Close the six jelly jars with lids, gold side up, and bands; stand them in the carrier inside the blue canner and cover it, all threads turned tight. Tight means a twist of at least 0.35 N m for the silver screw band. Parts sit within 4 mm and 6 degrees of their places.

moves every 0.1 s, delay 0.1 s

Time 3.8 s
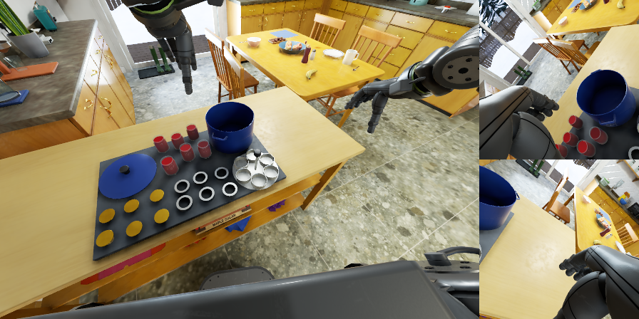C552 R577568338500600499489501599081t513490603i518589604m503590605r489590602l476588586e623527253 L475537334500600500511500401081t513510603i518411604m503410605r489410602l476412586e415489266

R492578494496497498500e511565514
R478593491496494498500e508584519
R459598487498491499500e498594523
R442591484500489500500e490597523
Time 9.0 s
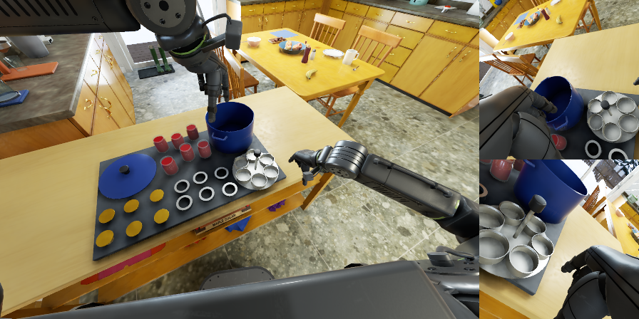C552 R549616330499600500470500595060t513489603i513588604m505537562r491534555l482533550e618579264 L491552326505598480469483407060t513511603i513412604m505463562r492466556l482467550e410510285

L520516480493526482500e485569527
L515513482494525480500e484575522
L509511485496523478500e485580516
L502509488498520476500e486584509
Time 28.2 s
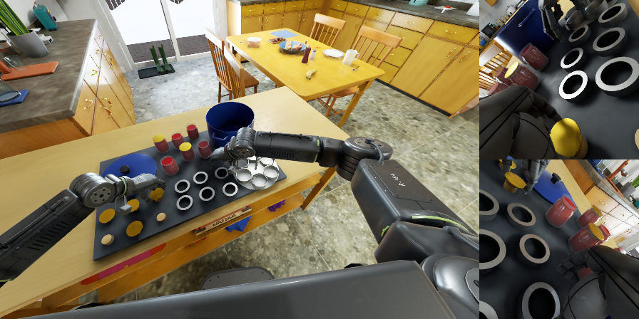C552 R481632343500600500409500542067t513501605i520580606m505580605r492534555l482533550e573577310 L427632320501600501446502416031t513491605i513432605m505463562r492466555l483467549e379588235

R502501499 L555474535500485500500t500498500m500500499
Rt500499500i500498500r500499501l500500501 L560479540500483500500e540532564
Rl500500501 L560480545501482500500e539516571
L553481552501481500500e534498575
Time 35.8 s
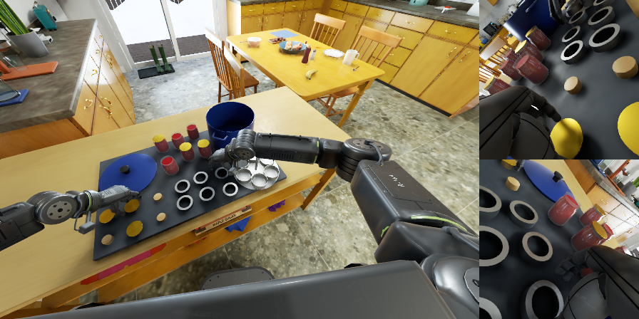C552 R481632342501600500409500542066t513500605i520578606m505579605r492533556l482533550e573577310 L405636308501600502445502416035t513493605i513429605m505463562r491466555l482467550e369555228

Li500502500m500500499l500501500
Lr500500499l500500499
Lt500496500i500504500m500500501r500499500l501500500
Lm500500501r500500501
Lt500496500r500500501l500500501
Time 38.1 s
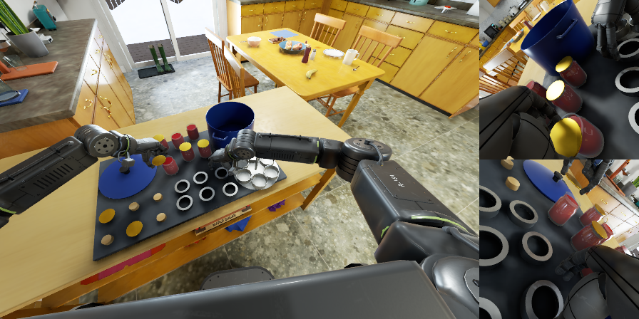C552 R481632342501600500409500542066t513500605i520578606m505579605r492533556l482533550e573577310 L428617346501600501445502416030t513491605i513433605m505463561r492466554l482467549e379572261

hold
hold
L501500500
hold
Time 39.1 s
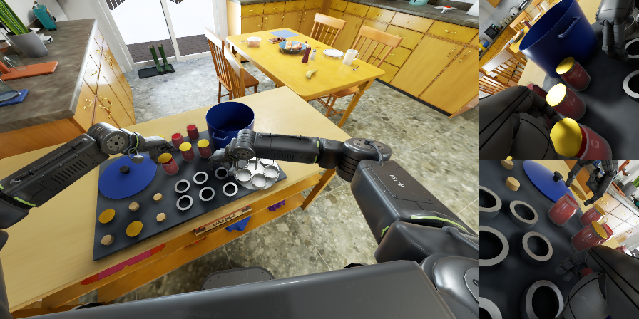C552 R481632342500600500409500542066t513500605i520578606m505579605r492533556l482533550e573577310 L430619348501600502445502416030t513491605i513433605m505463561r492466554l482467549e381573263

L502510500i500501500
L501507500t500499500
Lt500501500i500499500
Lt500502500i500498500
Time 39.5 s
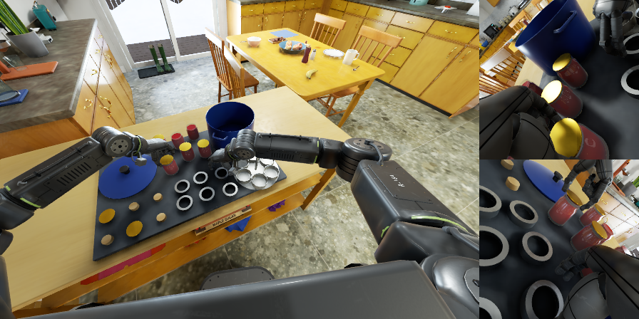C552 R481632342500600500409500542066t513500605i520578606m505579605r492533556l482533550e573577310 L430622348501600502445502416031t513491605i513433605m505463561r492466554l482467549e381574263

L501499499t500503500i500497500
L501493498t500503500i500497500
L500487495i500496500m500500501r500500501
L497482484t500501500l500500501
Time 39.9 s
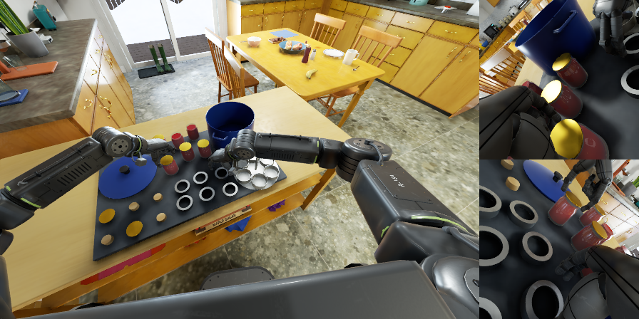C552 R481632342500600500409500542066t513500605i520578606m505579605r492533556l482533550e573577310 L430621348501600502445502416035t513494605i513429605m505463561r492466554l482467549e381574263

L494481470500502500500
L490489453499505500500r500500501
L487499441499508500500
L484507433499509500500
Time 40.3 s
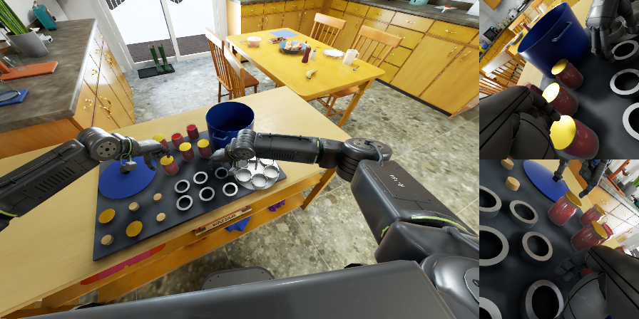C552 R481632342500600500409500542066t513500605i520578606m505579605r492533556l482533550e573577310 L427617337501600502442502418037t513495605i513427605m505463562r492466555l482467550e375569253

L484511430500510500500
L484513429500510500500
L484514429499510500500
L484514428499510500500
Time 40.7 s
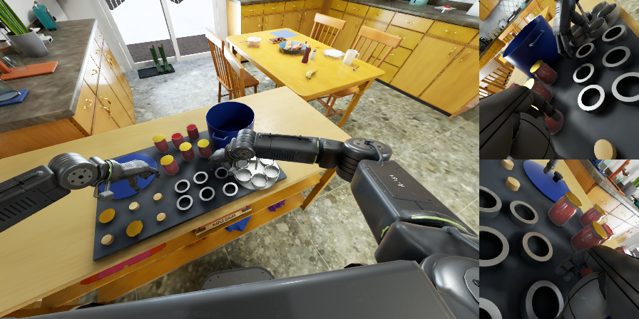C552 R481632342500600500409500542066t513500605i520578606m505579605r492533556l482533550e573577310 L422621316501600502434502425037t513495605i513427605m505463562r492466555l482467550e370560236

L484514429499510500500
L485517433499509500500
L486520440499508500500
L490521456
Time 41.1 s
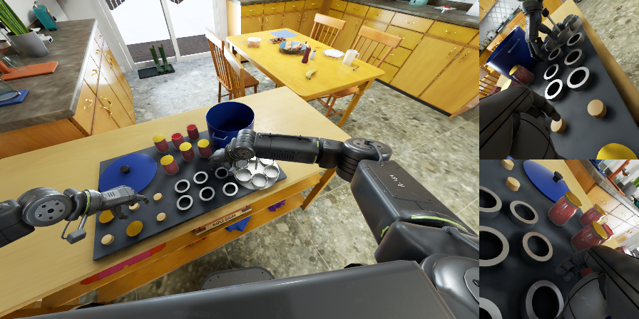C552 R481632343500600500409500542066t513500605i520578606m505579605r492533556l482533550e573577311 L417626296501600502427502432037t513495605i513427605m505463562r492466555l482467550e370547222

L494520472
L497514486
hold
hold
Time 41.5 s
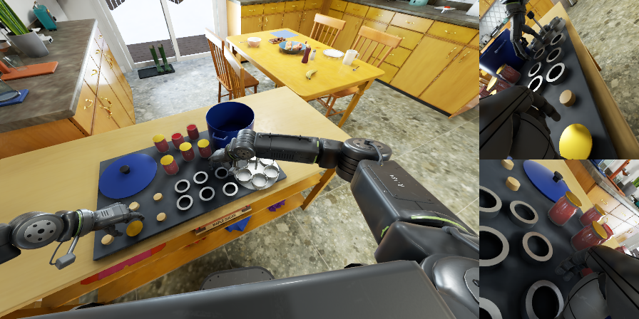C552 R481632343501600500409500542066t513500605i520578606m505579605r492533556l482533550e573577310 L415631289501600501425502433037t513495605i513427605m505463562r492466555l482467550e370545220

hold
hold
L501504499
L502509500t500498500i500502500
L502512500t500499500i500501500
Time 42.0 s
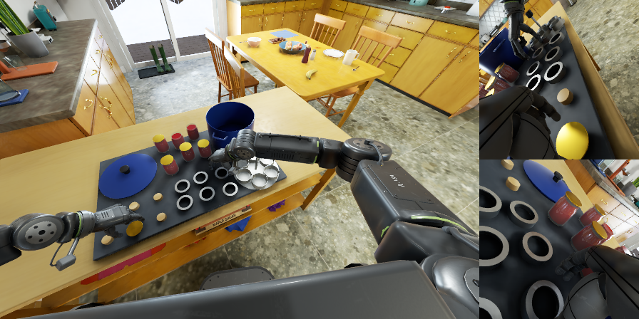C552 R481632343500600500409500542066t513500605i520578606m505579605r492533556l482533550e573577310 L415633289501600501425501433036t513494605i513427605m505463562r492466555l482467550e370546221

L501512500i500501500r500500499l500500499
L501508499r500499500l501500500
Li500501500r500500499
Lt500499500r500500501l500500501
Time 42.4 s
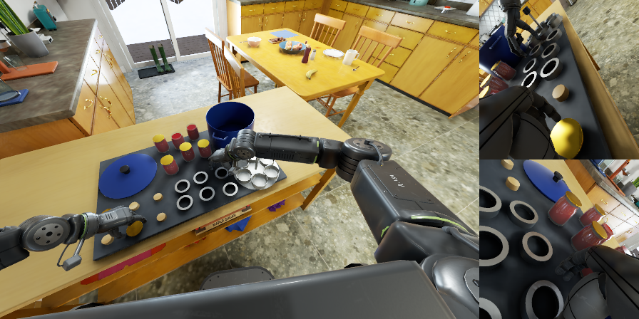C552 R481632342501600500409500542066t513500605i520578606m505579605r492533556l482533550e573577310 L415636289501600501425501433035t513494605i513428605m505463562r492466555l483467550e370548222

Lr500501500l500499500
Li500501500r500500499l500500499
Lt500496500i500504500r499500500l501500500
Lr500500501l500501500
Lt500496500r500500501l500500501
Lt500499500
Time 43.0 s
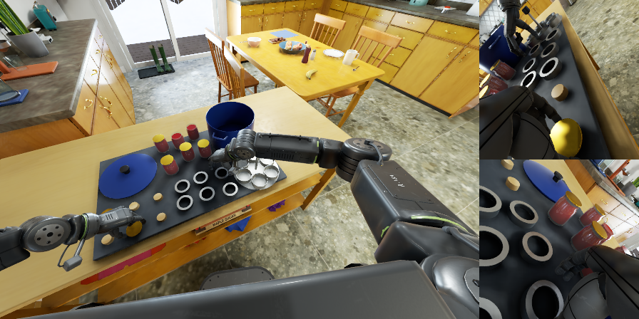C552 R481632342501600500409500542066t513500605i520578606m505579605r492533556l482533550e573577310 L415636289501600501425501433031t513491605i513432605m505463562r492467556l482468550e370548222

Lr500500499l500500499
Lm500500499l500500499
hold
L501498499
L501492499r500499499
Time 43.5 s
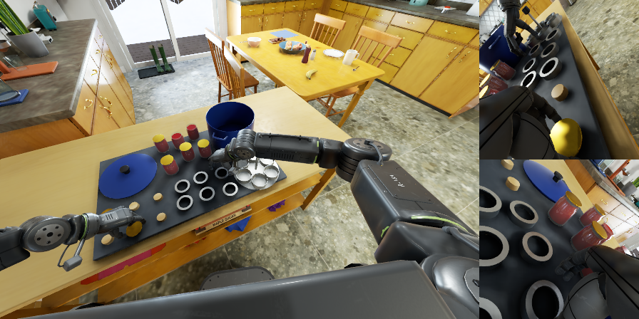C552 R481632342501600500409500542066t513500605i520578606m505579605r492533556l482533550e573577310 L415636289501600501425501433031t513491605i513432605m505463561r492467555l482467549e370548222

L501483500
L502467505500498500500
L504455512500495500500
L509454529500490500500
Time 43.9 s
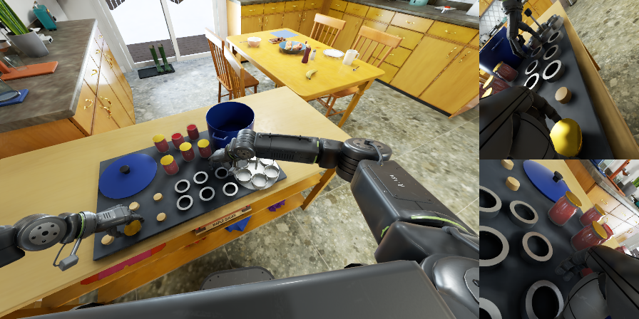C552 R481632342501600500409500542066t513500605i520578606m505579605r492533556l482533550e573577310 L415630290501600501426501433031t513491605i513432605m505463561r492466554l482467549e370544220

L514463546500486500500
L517476561501482500500
L519486571501479500500
L520491575501477500500e504554558
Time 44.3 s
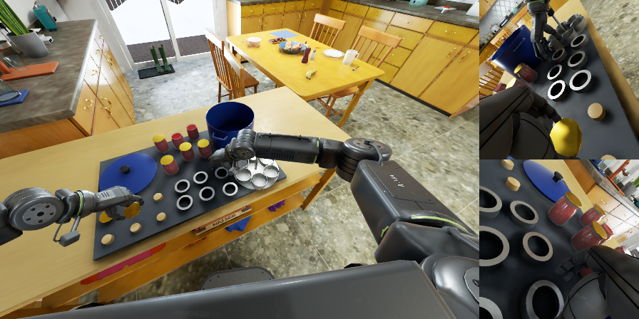C552 R481632343501600500409500542066t513500605i520578606m505579605r492533556l482533550e573577311 L419620303501600500436501423031t513491605i513432605m505463561r492466554l482467549e369552227

L521493577501476500500e510551565
L522494578501476501500e517548569
L523495578501477501500e524544571
L523495578501477501500e530539571
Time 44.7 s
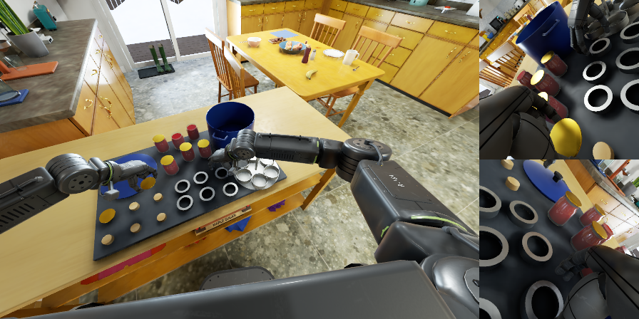C552 R481632342501600500409500542066t513500605i520578606m505579605r492533556l482533550e573577310 L425618327501600500456501410031t513491605i513432605m505463561r492466554l482467549e373567247

L523496577501477501500
L522495577501477501500
L523495576501477501500
L523495576501477501500
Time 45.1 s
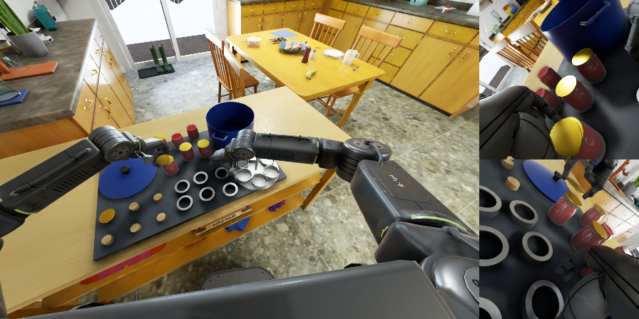C552 R481632342501600500409500542066t513500605i520578606m505579605r492533556l482533550e573577310 L431617350501600500479500402031t513491605i513432605m505463561r492466554l482467549e385576268

L523496576501477501500
L523496576501477501500
L522497576501478501500
L522499574502481501500
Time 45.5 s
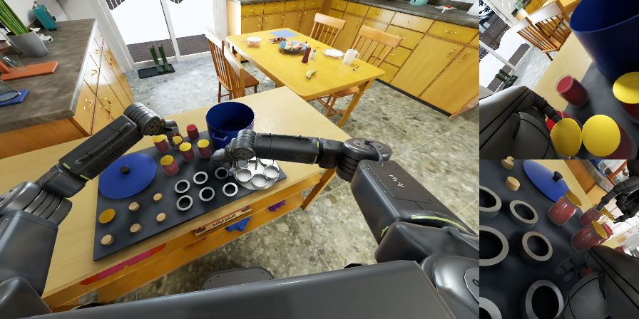C552 R481632342501600500409500542066t513500605i520578606m505579605r492533556l482533550e573577310 L437615374501600500504500400031t513491605i513432605m505463561r492466554l482467549e403578287

L520502568502486501500
L516507551501491502500
L511511533
L506510516
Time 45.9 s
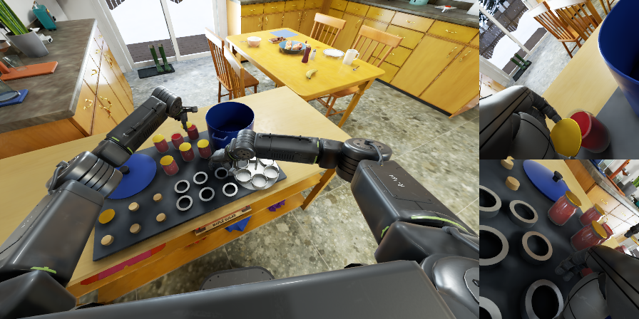C552 R481632342500600500409500542066t513500605i520578606m505579605r492533556l482533550e573577310 L443616394501600500519500402031t513491605i513432605m505463561r492466554l482467549e424573299

L502507506
hold
L500501499501500500500
hold
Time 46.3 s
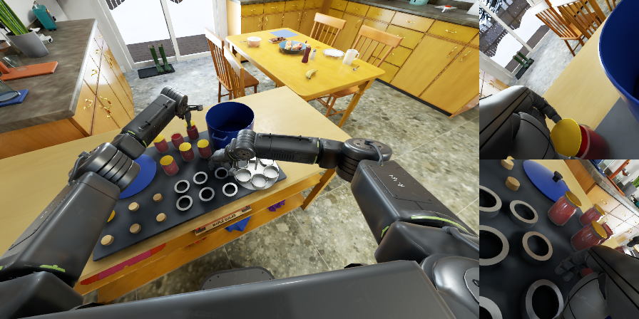C552 R481632342500600500409500542066t513500605i520578606m505579605r492533556l482533550e573577310 L444618397499600501520501402031t513491605i513432605m505463561r492466554l482467549e428572301

hold
L501504500
L502509501
L502511501
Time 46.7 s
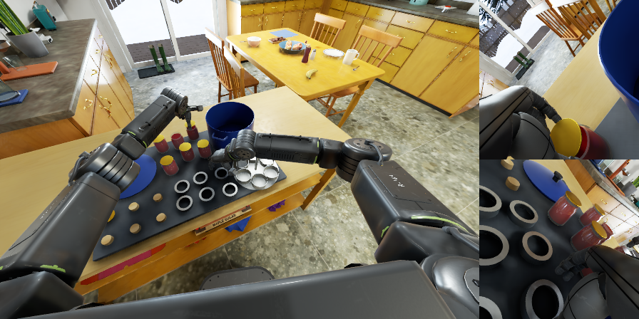C552 R481632342500600500409500542066t513500605i520578606m505579605r492533556l482533550e573577310 L444619397500600501520501402031t513491605i513432605m505463561r492466554l482467549e428573301

L501511500
Li500501500
Lt500501500i500499500
L500501498500499500500t500502500i500498500
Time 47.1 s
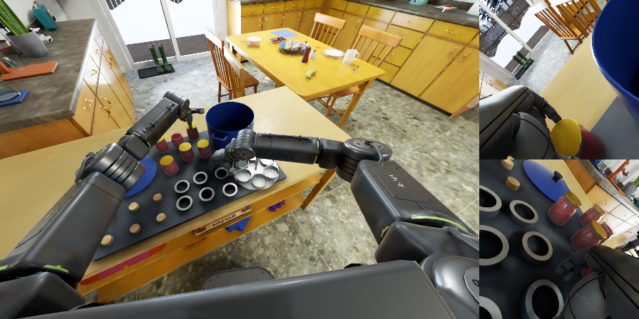C552 R481632342500600500409500542066t513500605i520578606m505579605r492533556l482533550e573577310 L444622398500600501520501402031t513491605i513432605m505463561r492466554l482467549e430573301

L500499498t500503500i500497500
L500492497t500503500i500497500
L498483496t500502500i500497500m500500501r500500501
L494473488500501500500l500500501e475493495
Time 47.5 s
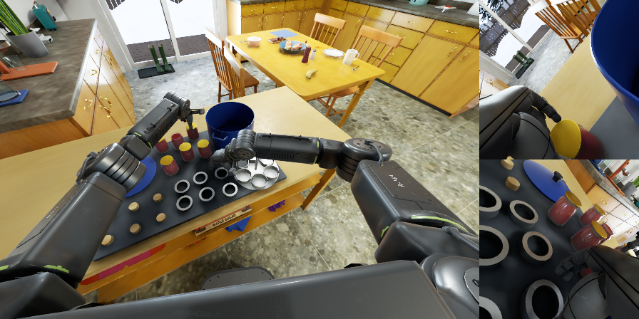C552 R481632342500600500409500542066t513500605i520578606m505579605r492533556l482533550e573577310 L444622398500600501521501402035t513494605i512429605m505463561r492466554l482467549e429573301

L488468478501503500500e459497489
L479476461500507500500i500499500
L471489447500511500500
L466501436499514500500
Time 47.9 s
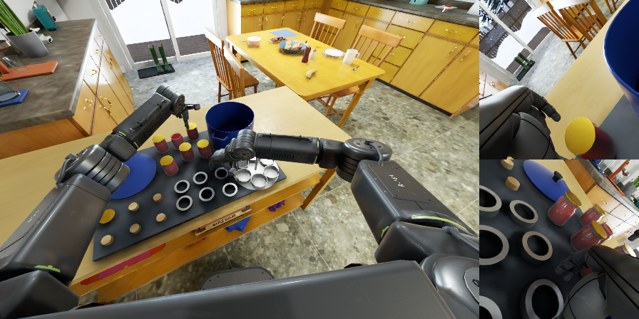C552 R481632342500600500409500542066t513500605i520578606m505579605r492533556l482533550e573577310 L440614392499600502517502402037t513494605i512427605m505463562r492466555l482467550e414574295

L463508432499516500500
L463511430499517500500
L462512430499518500500
L463513430499518499500e446496436
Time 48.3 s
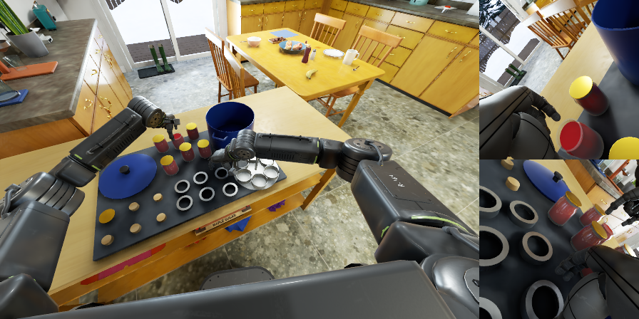C552 R481632342500600500409500542066t513500605i520578606m505579605r492533556l482533550e573577310 L429616372499600502501502400037t513495605i512427605m505463562r492466555l482467550e393578278

L462513430499518499500e450488434
L463513430499518499500
L463513430499518500500
L463513430499518500500
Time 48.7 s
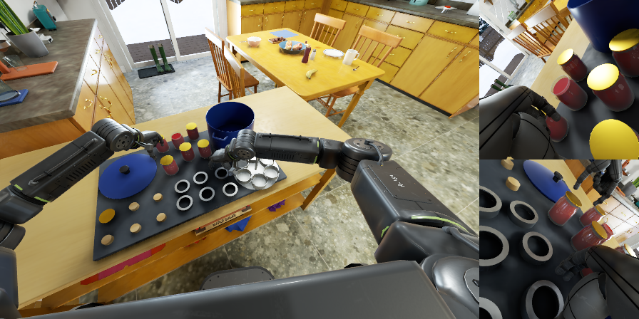C552 R481632342500600500409500542066t513500605i520578606m505579605r492533556l482533550e573577310 L418620352500600502482502402037t513495605i512427605m505463562r492466555l482467550e378574258

L462512430499518500500
L462512430499518500500
L462512431499518500500
L463512431499517499500
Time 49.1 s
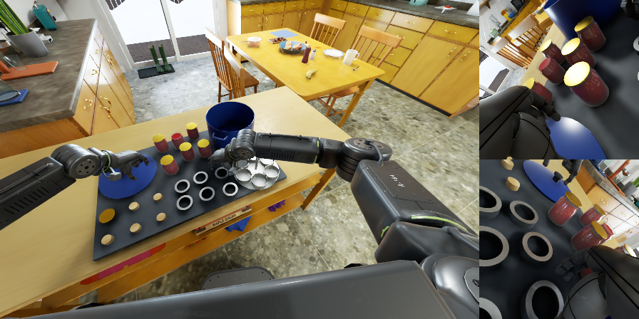C552 R481632342500600500409500542066t513500605i520578606m505579605r492533556l482533550e573577310 L406624331500600502464502407037t513495605i512427605m505463562r492466555l482467550e371563238

L463512432500516499500
L463512434500514500500
L465512439500511500500
L472512451
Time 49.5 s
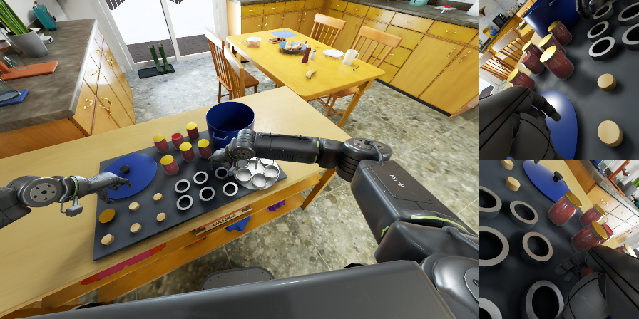C552 R481632342500600500409500542066t513500605i520578606m505579605r492533556l482533550e573577310 L395628311501600502449502414037t513495605i512427605m505463562r492466555l482467550e369550225

L480511465
L488508479
hold
hold
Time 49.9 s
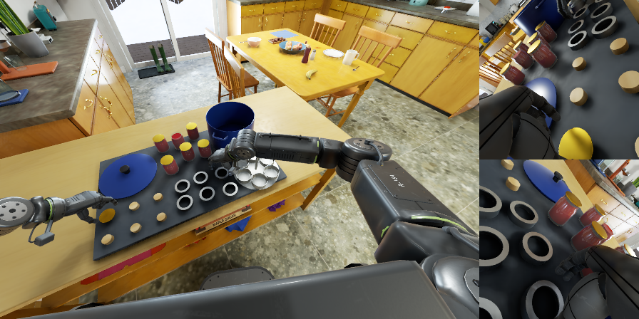C552 R481632343500600500409500542066t513500605i520578606m505579605r492533556l482533550e573577310 L388631300501600501445502416037t513495605i512427605m505463562r492466555l482467550e370545221

hold
hold
hold
L501504500
L501508501t500498500i500502500
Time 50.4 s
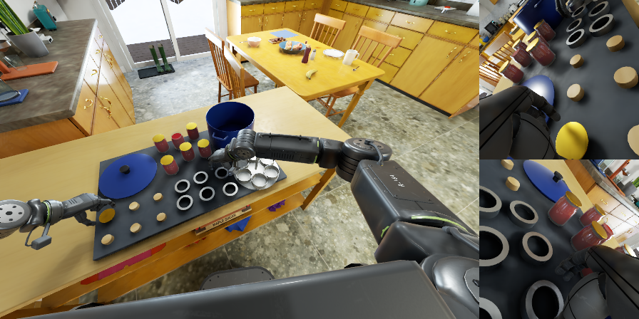C552 R481632342500600500409500542066t513500605i520578606m505579605r492533556l482533550e573577310 L388632299501600501445502416037t513495605i512427605m505463562r492466555l482467550e370545221

L501511500t500499500i500501500
L500511500l501500499
L501508499l501500500
Li500501500l500500499
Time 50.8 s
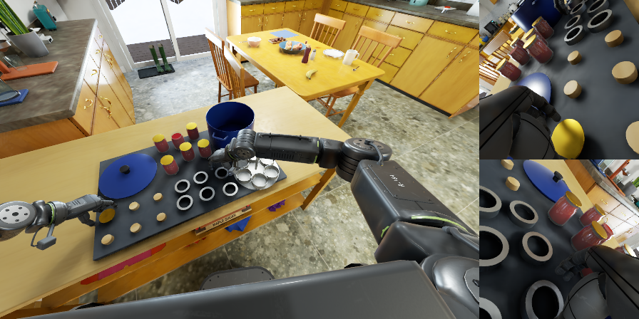C552 R481632342501600500409500542066t513500605i520578606m505579605r492533556l482533550e573577310 L388635300501600501445502416035t513494605i512428605m505463562r492466555l482467550e370547222

L501501499t500499500l500500501
Ll500499500
Li500501500
Lt500496500i500504500l501500500
Ll500501500
Lt500496500i500504500
Lt500499500i500501500
